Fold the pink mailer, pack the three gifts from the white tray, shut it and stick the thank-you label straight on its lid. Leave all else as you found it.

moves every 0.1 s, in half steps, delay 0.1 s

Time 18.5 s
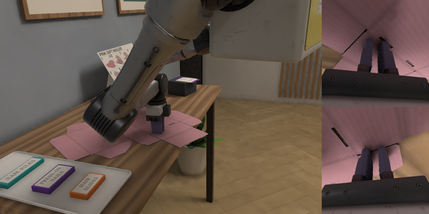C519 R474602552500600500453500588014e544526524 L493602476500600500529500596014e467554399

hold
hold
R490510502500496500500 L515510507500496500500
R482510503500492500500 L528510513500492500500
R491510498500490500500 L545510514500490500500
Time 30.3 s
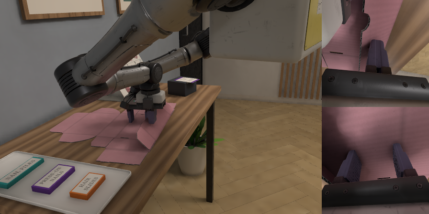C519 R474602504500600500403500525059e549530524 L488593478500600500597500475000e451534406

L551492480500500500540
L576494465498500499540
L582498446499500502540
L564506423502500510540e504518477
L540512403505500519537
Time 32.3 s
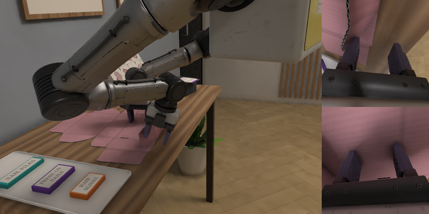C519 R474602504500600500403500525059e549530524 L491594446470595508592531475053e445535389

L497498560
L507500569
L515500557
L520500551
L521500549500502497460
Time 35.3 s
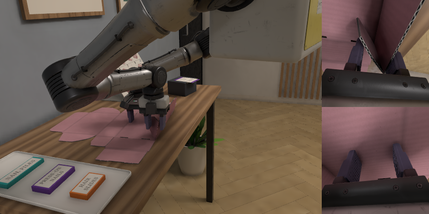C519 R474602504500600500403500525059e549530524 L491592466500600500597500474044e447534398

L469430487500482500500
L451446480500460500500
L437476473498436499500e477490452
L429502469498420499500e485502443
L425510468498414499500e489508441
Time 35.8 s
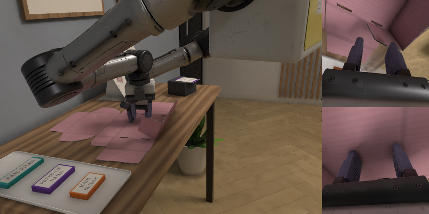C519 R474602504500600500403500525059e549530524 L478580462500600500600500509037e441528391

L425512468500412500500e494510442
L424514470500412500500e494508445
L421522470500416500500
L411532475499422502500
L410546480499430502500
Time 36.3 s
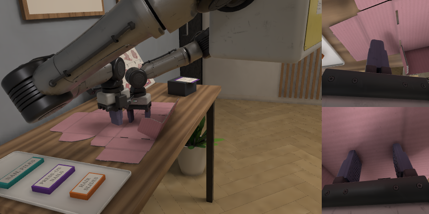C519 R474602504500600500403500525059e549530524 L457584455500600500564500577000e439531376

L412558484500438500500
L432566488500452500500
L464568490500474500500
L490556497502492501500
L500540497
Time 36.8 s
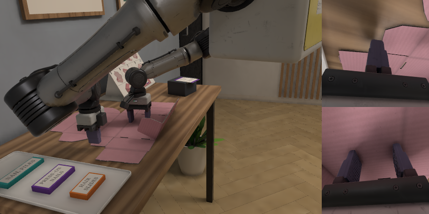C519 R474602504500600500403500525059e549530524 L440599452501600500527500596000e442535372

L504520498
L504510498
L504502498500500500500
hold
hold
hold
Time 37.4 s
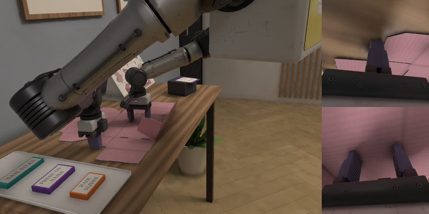C519 R474602504500600500403500525059e549530524 L440603452500600500527500596000e443538372

hold
L502502494
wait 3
L505504504
L505506509
L507506514
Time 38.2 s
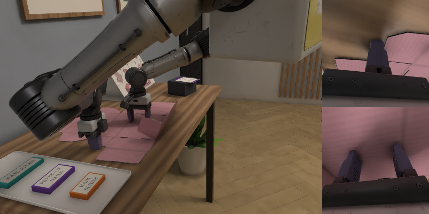C519 R474602504500600500403500525059e549530524 L440603452500600500527500596000e444538372

L508506512
L507506511
L507502511
L508488512
L508472515e492486506
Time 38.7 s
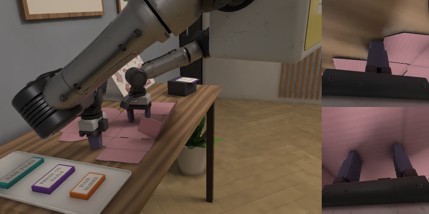C519 R474602504500600500403500525059e549530525 L440603453500600499526501596000e444538374

L510460519e489482509
L510460522e491484514
L512464526
L512472526
L505504497
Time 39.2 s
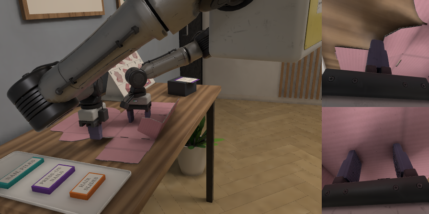C519 R474602504500600500403500525060e549530525 L441594456499600499526501596000e442534376

L496540468
L497558466
L500548487
L505528507
L507506514
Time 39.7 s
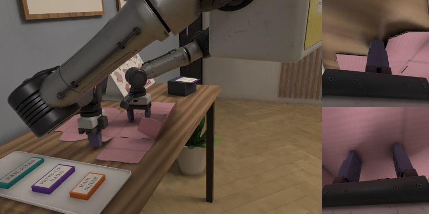C519 R474602504500600500403500525060e549530524 L441602453500600500527500596000e443537373

L507476516
L509450523
L511446533
L513456537
L515470544
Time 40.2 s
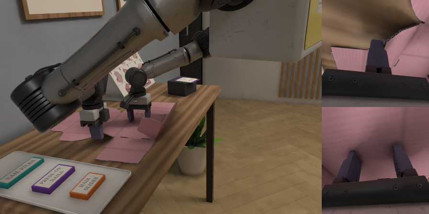C519 R474602504500600500403500525060e549530524 L442595457500600500527500596000e443535377

L517480548
L517490551e506492552
L516496550
L514502546
L515508538
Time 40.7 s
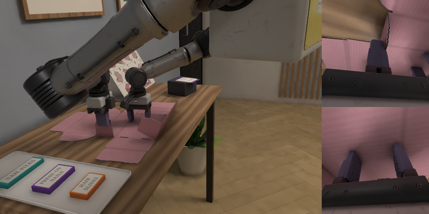C519 R474602504500600500403500525060e549530524 L445590470500600500527500596000e444533389

L513514534
L511522533
L511528530
L511532525
L509538518
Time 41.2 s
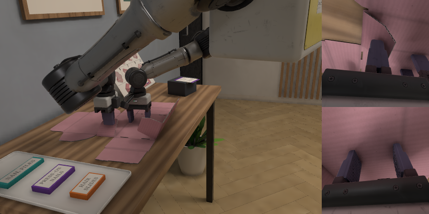C519 R474602504500600500403500525060e549530524 L448594480500600500527500596000e449535399

L507538514
L503526505
L503510500
hold
hold
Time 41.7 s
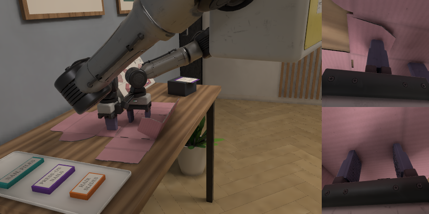C519 R474602504500600500403500525060e549530524 L449601484500600500527500596000e453537404

hold
L499476489
L501450480500504500540
L511432475500522500540
R508510496500500500494 L529432478498544499540e467470480
R514488502 L547440485498564499540e472468490
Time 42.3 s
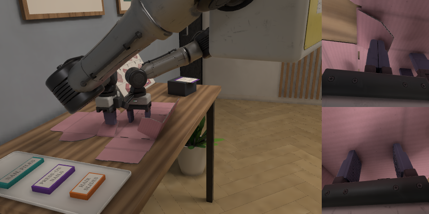C519 R474602504500600500403500525060e549530524 L450592481500600500533500595004e449535399

R519458511 L556454489500578500540e482472500
R522420524500502500500 L555478499500586500540
R526402532500504500500 L545498506500586500539
R544414534500504506500 L539512509498586499500
R567436532502502510500e580462554 L538518508498586499500
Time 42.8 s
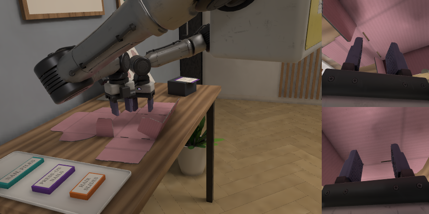C519 R478591507500600500403500526054e554524532 L461582479500600500581500559044e444529399

R590460536504502514500 L539522509500584500500
R600472537505500519500 L539526509500582500500
R607480537506500521500 L531544513500566500500
R607482537506500521500 L522562514500544500500e522514524
R606482539505500519500 L514566512500522500500e523520519
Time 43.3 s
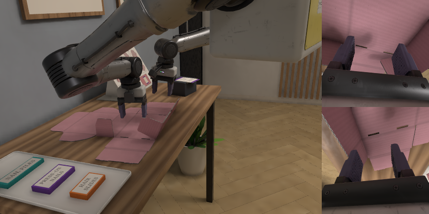C519 R501577517485599505405484527054e583516544 L471589482500600500598500482070e447528405

R604486535505500519500 L505558509e522520514
R598512520504500514500 L502544507
R590542505502500507500 L499530502
R566568496500500503500 L498522499
R541578495 L497518497
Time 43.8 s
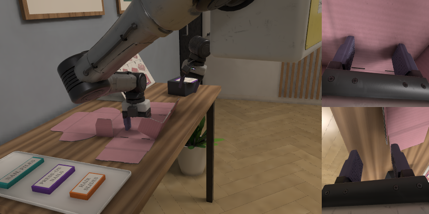C519 R527578524471595508408470526054e615510545 L473602484500600500596500472070e452533409

R510572501
R486556507
R472534508
R472516508
R482504506
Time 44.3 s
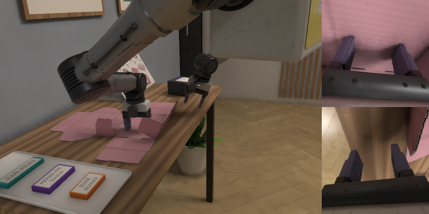C519 R529594524471595508408469526054e614516542 L473602484500600500596500472070e452533409

R493500502
hold
hold
R476498514
R451498524
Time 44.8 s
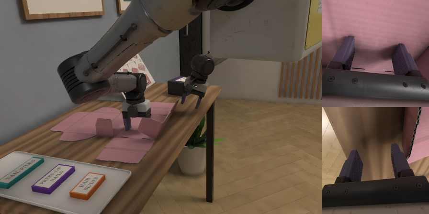C519 R527595525471595508408470526054e612517543 L473602484500600500596500472070e452533409

R438496524e450504507
R446502515500500500500
R451506503
R458502485
R464494468
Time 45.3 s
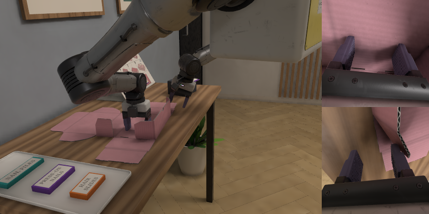C519 R513594528470595508409469526054e601519543 L473602484500600500596500473070e452533409

R473496454
R478498448
R484500447
R487500444
R490500447500500497460
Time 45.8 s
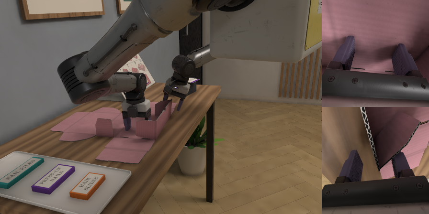C519 R507594517470595508409469526054e593523542 L473602484500600500596500473070e452533409

R491502467497500487460
R493502489494498479460
R493502502492498475500
R496502502492500472460
R496502502493500471490
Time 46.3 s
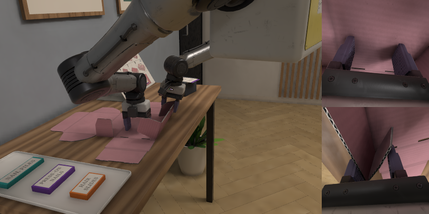C519 R504594511484599504405484527036e585525540 L473602484500600500596500473070e452533409

R496500502493500474490
R496500502496500483490
R499500502498500493493
R500500500498500499492
R500500500500500500490
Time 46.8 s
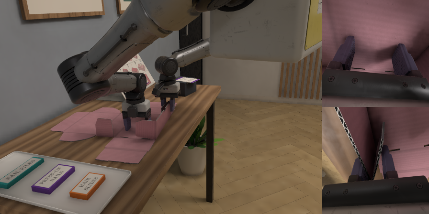C519 R504594511500600500404500527018e577525539 L473602484500600500596500473070e452533409

R500500500500500500493
R500500500500500500493
R500500500500500500493
hold
R502500501500500500495
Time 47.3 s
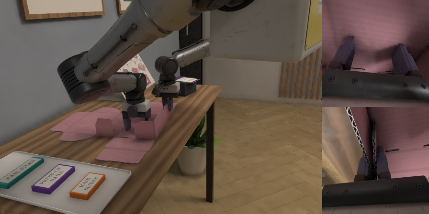C519 R503594511500600500404500527009e577525539 L473602484500600500596500473070e452533409

hold
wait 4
R502500501498500499522
hold
hold
hold
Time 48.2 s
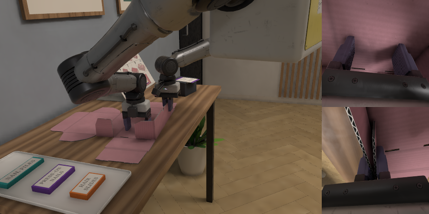C519 R503594511500600500404500528011e577525539 L473602484500600500596500473070e452533409

hold
hold
R496484502500500500523
R492458506
R484436516500506500461
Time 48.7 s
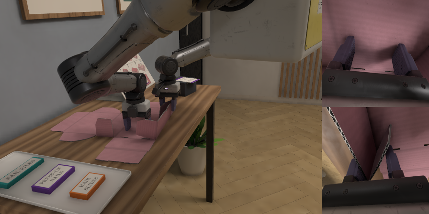C519 R504593512500600500404500527039e577524540 L473602484500600500596500473070e452533409

R477430528500518500500e490462515
R467444543500538500500
R458476556501564498500
R454502561501580498500
R452508564500586500500
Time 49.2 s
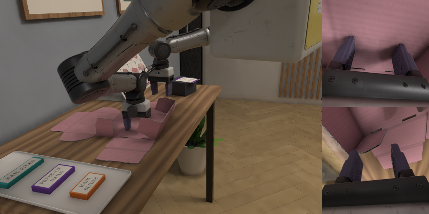C519 R496580521500600500415500552054e574518542 L473602484500600500596500473070e452533409

R452510567500588500500
R452512567500588500500
R446520564502584501500
R436532567502580501500
R433544561502570501500
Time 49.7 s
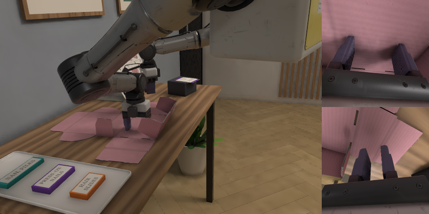C519 R485582536500600499470501595022e563521537 L473602484500600500596500473070e452533409

R438550552502556501500
R446554543502546501500
R466558529503530500500
R484560513503514500500
R496550505
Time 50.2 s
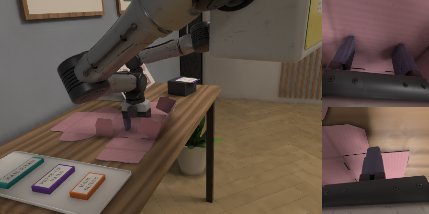C519 R468595550500600499526501597000e541524523 L473602484500600500596500473070e452533409

R499532502
R502514501
R502504501
hold
hold
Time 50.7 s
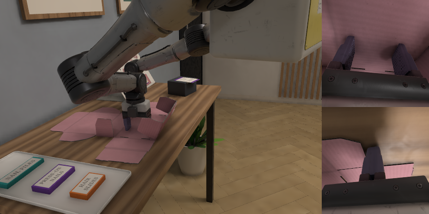C519 R468603551500600500527500596000e536526517 L473602484500600500596500473070e452533409

R498502493
R496504489
R496504486
R497502487
R499502492
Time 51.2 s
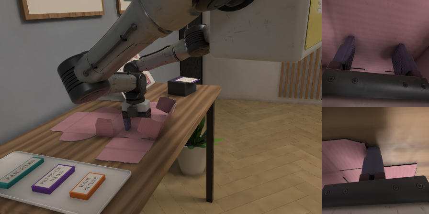C519 R467603549500600500527500596000e536527517 L473602484500600500596500473070e452533409

R499500492
R499486489
R497470487e519488527
R497464482
R497464479
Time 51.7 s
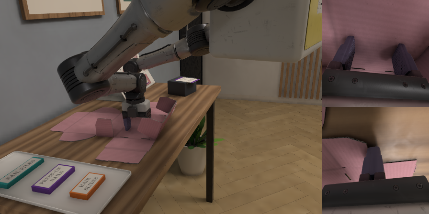C519 R467601549500600501527499596000e539526520 L473602484500600500596500473070e452533409

R495466475
R495474478
R503506505
R510540535
R508552530
